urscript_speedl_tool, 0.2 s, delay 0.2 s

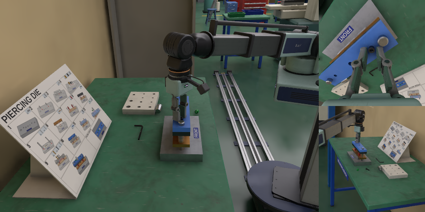R 50 410 716, 0 100 0, -69 0 -72, 19. Base. Camera 556, -2 46 89, 100 4 0

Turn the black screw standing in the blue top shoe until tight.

speedl(in_tool([0.002, -0.017, 0.000, 0.00, 0.00, 2.09]), a=5)
rq_move(255)
set_base([0.000, 0.000, 0.00])
